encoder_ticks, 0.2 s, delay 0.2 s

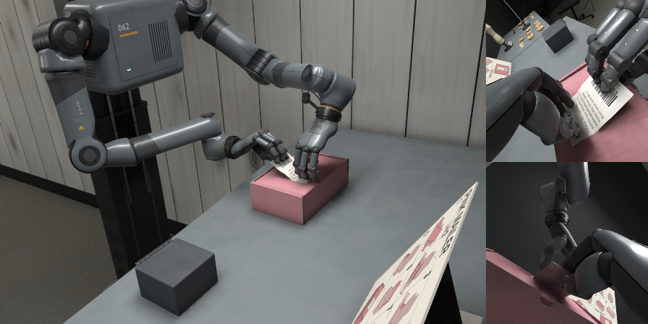R joints 11 13 -62 101 97 64 -89, 514 73 112, 89 3 -46, 46 0 89, 0, tips 17 42 122, 24 54 124, 6 56 123, -13 55 120. L joints 41 26 -31 77 76 -81 -53, 594 74 96, -8 -1 -100, -4 100 -1, 24, tips 17 -26 124, 25 -67 125, 6 -66 124, -14 -67 121. Torso joints 693. Base. Camera 1158 -808 627, -60 68 -43, 77 63 -8
2169,2193,1342,3194,3147,2780,1035,0,17,42,122,24,54,124,6,56,123,-13,55,120,2520,2345,1697,2922,2907,1126,1447,24,17,-26,124,25,-67,125,6,-66,124,-14,-67,121,693,0,0,2048

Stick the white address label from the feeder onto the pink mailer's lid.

2170,2192,1345,3199,3152,2776,1028,0,17,42,122,24,54,124,6,56,123,-14,56,120,2519,2339,1694,2902,2909,1131,1435,23,17,-29,124,25,-67,125,6,-70,127,-15,-67,121,693,0,0,2048
